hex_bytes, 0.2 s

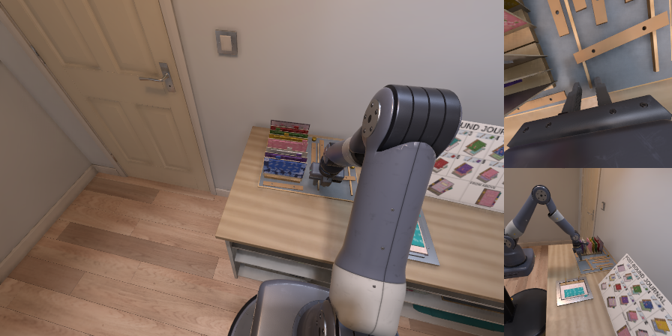R 269 686 491, 5 97 23, 98 0 -19, 27. Base. Camera 731, 0 77 64, 100 0 0

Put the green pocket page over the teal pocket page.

7F280D881800800800C12800800800
